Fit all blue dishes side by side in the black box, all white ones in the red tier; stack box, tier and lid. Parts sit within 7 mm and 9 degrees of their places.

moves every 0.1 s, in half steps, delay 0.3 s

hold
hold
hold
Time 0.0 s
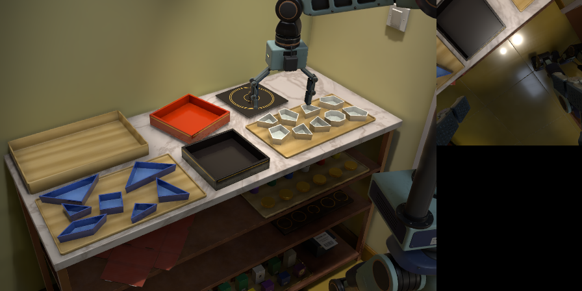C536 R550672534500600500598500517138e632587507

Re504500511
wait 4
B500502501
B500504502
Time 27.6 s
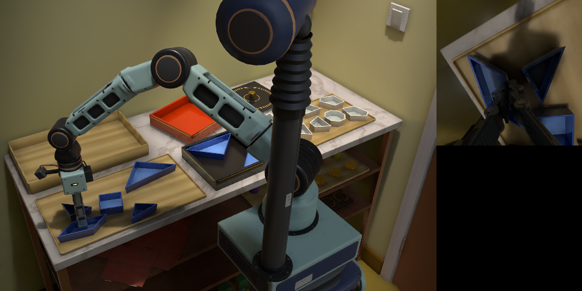C536 R409746496504600492464509593002e480629501

R500482500
R502462501
R509438505
R520426511
R544442526500498500500e547454515
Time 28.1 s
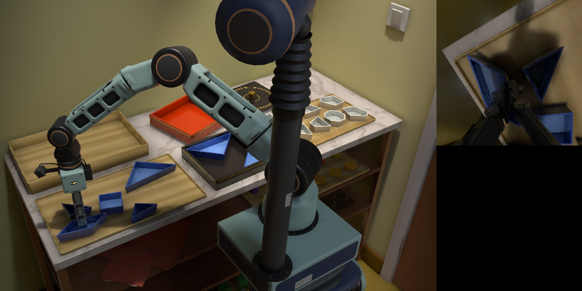C536 R409743496503600492464509593002e481628500

R566470542500496500500
R582490555498494499500
R591496557500494497500
R591500557500494497500
R591500557500494500500
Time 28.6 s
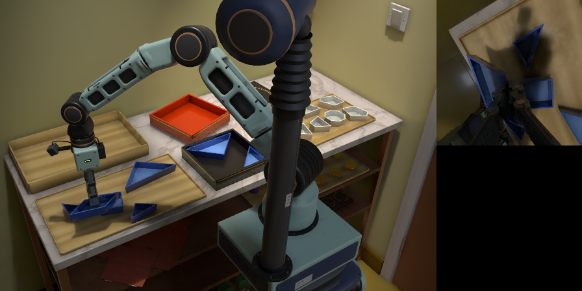C536 R421730504503600492462508592002e492616503

R594500559500494500500
R594498559500494497500
R591498557500494497500
R594500559
R592500558500496500500
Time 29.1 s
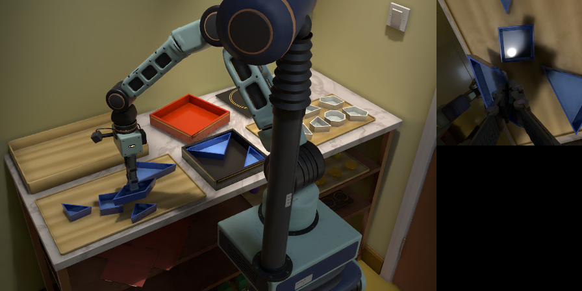C536 R447730520503600492457508590002e509606509

R591500557501494498500
R591500557501494498500
R591500557498494499500
R594500559498494499500
R592500558501494498500
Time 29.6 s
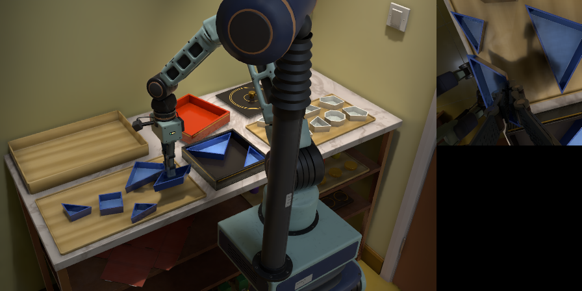C536 R472730536504600492453509588002e525601511

R592502558501494498500
R589506558501494498500
R589510558501494498500
R580512551
R556510536500496500500
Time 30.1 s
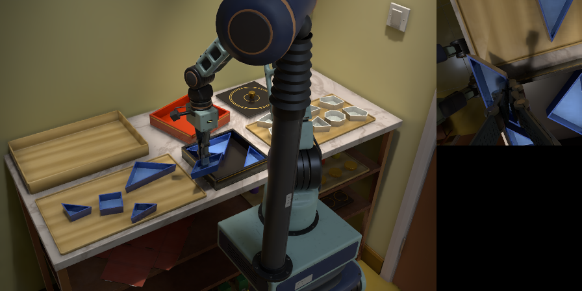C536 R498730551505600492448509585002e538599514

R535508521
R515502510
hold
hold
hold
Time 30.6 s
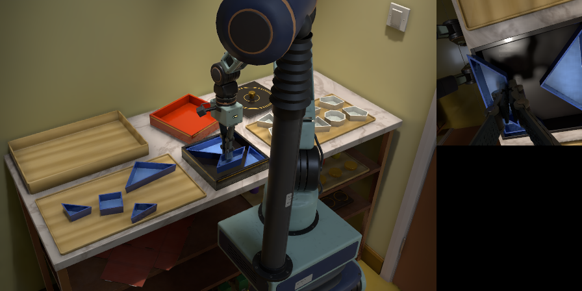C536 R514733562505600492445509583002e547601518

R500506500
R500512500
R500516500
R500518500
R498522499
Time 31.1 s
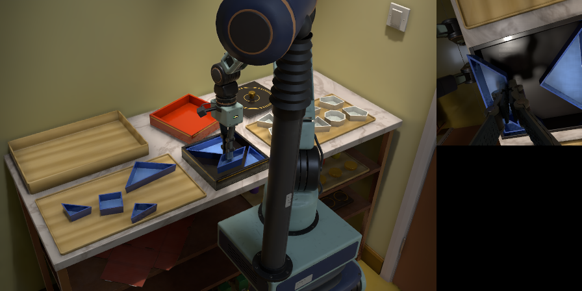C536 R514734562505600492445509583002e547601518

R500524497
R501524496
R503524497
R503522497
R501518498
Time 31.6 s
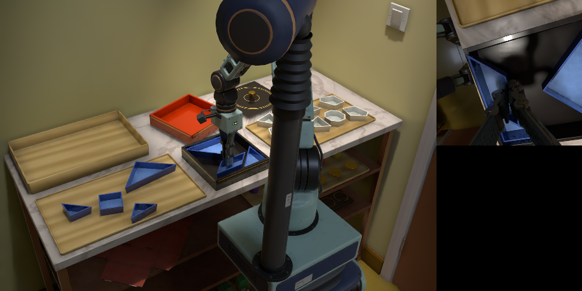C536 R514740562505600492445509583002e546604522

R501512498
R501508498500502500510
R501504498500502500507
hold
hold
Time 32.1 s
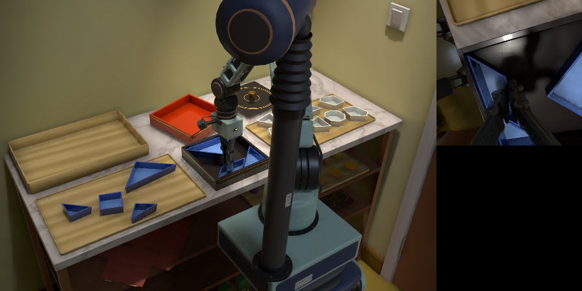C536 R515745561505600492445509583002e545606525

hold
hold
R500478500
R500456500
R495442496
R485440493
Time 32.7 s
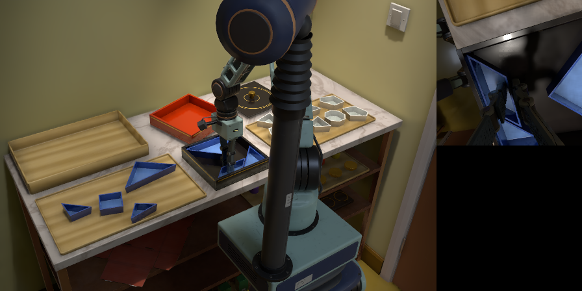C536 R515745561505600492445509583013e545606525

R461460481500498500500
R437484469502498501500
R418498455503498503500
R407500449
R401500447503498503500
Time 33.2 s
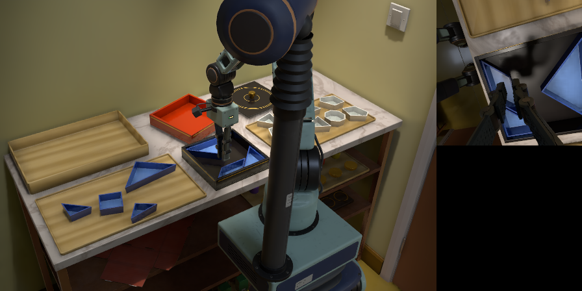C536 R509732558505600493445508583013e545600516

R401500450503498503500
R401500447503500503500
R406500448503500503500
R403500448503498505500
R401500447503498505500
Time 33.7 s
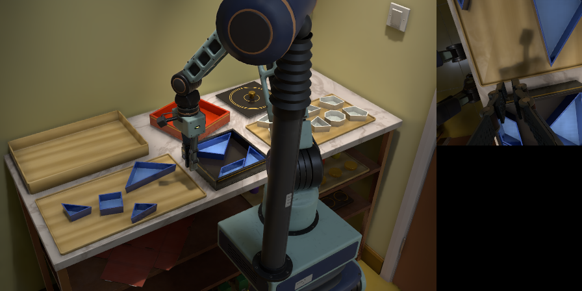C536 R483732545503600497443505582013e533599513

R403500448505498504500
R404500449503498503500
R404500449502498504500
R400500448503498505500
R403500448505498504500e445526488
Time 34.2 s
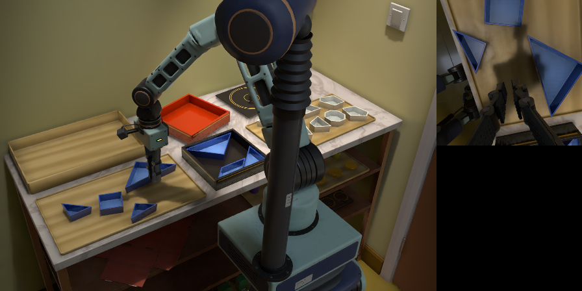C536 R456732530501600501442500582013e518602509

R404500449e445528488
R404502449502498504500e440532482
R403506448503498505500e439536476
R409512450505498504500e441540474
R412516453505498504500
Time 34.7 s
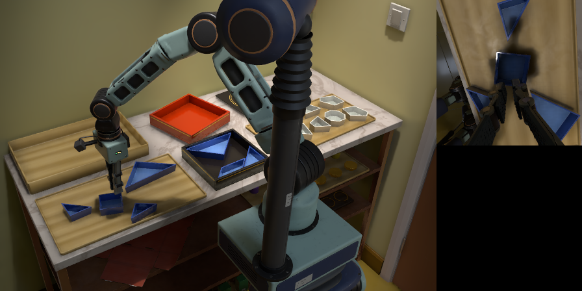C536 R429731516498600503441496581013e502609506

R430516463
R455510476502500504500
R478504489
hold
hold
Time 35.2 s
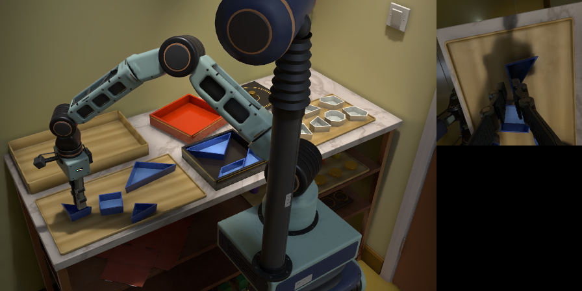C536 R406735504496600507440493580013e485620499

hold
R499510502
R497524503500502500500
R497532503
R500532500
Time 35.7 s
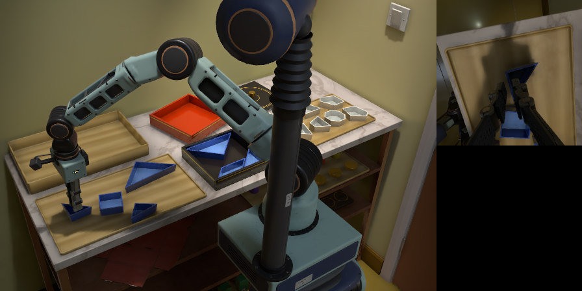C536 R405735503495600507440491580013e484622498

R502530501
R500524500
R500516500
R501510498
hold
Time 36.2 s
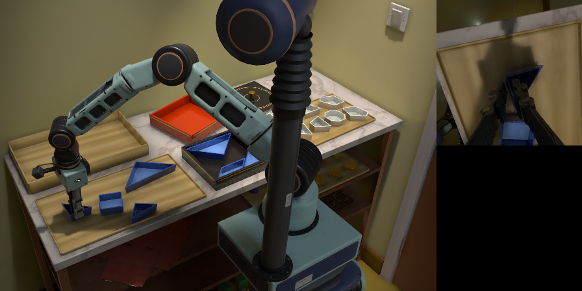C536 R404744504495600507441491580013e481626499

R500502500
R500500500500500500487
hold
hold
hold
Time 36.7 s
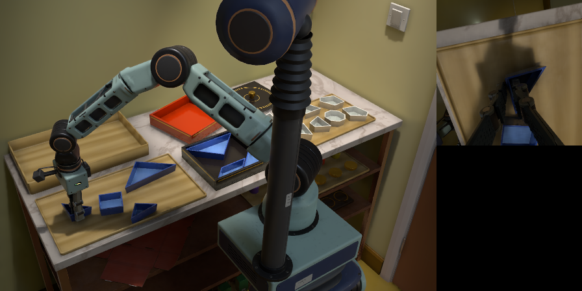C536 R404746504495600507441491580013e480627499

hold
hold
hold
hold
R500482500
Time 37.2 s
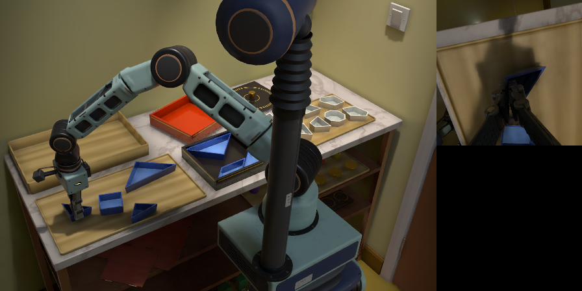C536 R404746504495600507441492580002e480627499

R500462500
R506438505
R515428513500502500500
R537444531500508500500
R558472546498512499500
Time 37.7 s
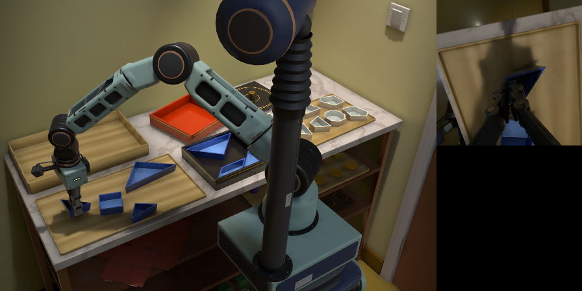C536 R405740504495600507441491580002e482625498

R574490558498516499500
R583496563501518498500
R586500563501518498500
R587500567500518497500
R586500566498518499500
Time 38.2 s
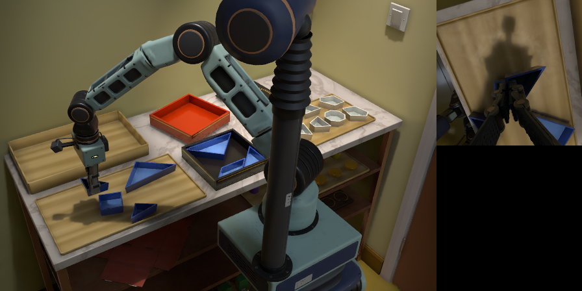C536 R419730515495600507449491586002e494613501

R586500566500518500500
R587500567501518498500
R586500566501516498500
R587500567500518500500
R587500567500518500500
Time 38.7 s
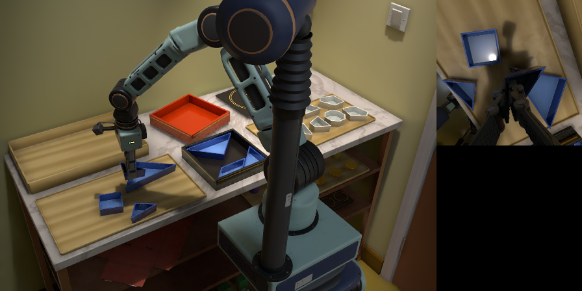C536 R443730533497600508465491593002e508605506

R586500566500516497500
R584500564500518497500
R586500566501518498500
R587500567501518498500
R587500567500518500500
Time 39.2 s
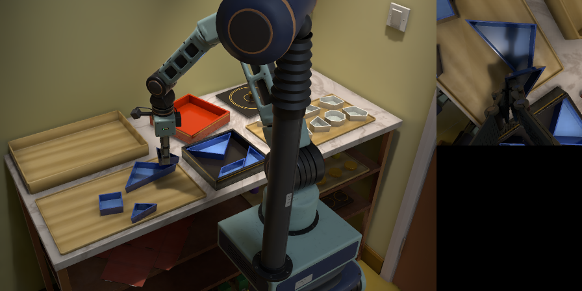C536 R467730551499600508481492598002e521601509

R586500569500518500500
R586500566501518498500
R587500567501518498500
R587504567501518498500
R586506566501518498500
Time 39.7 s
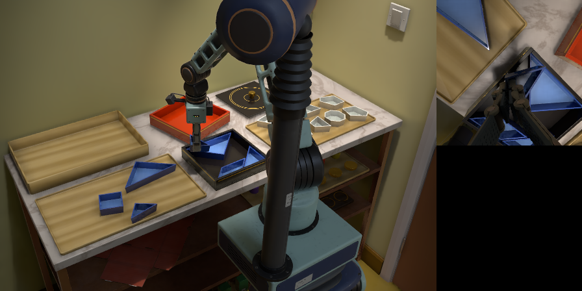C536 R491730570500600508498492600002e531600514

R581510562501516498500
R575512557501514498500
R554512542500512500500
R534508525502508501500
R514502511
